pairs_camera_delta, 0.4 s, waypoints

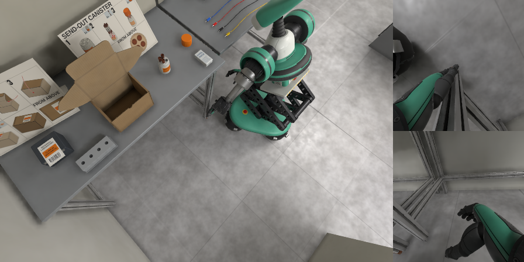R 314 -476 1854, -52 65 55, -60 -74 31, 85, tips 15 -3 124, 21 96 126, 4 97 126, -12 97 122, -28 97 106. L 74 -210 1806, -66 -43 61, -29 -61 -74, 29, tips 55 -104 74, 27 -141 100, 4 -154 102, -17 -145 97, -40 -123 86. Base. Camera 1846, 2 -33 -94

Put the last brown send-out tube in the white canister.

R: position x=+0 y=+0 z=+0 rotation rx=-0.3 ry=-0.5 rz=-0.1 grip=+1 thumb thumb_x=+0 thumb_y=-1 thumb_z=+0 index index_x=+0 index_y=+0 index_z=+0 middle middle_x=+0 middle_y=+0 middle_z=+0 little little_x=+0 little_y=+0 little_z=+1 | L: position x=+14 y=+14 z=-6 rotation rx=-0.3 ry=+0.5 rz=-0.4 grip=-1 thumb thumb_x=+0 thumb_y=+0 thumb_z=+0 index index_x=+0 index_y=-2 index_z=-3 middle middle_x=+0 middle_y=+0 middle_z=-1 ring ring_x=+0 ring_y=+0 ring_z=+0 little little_x=+0 little_y=+0 little_z=+0 | base forward=+0 left=+0 turn_left=+0.0
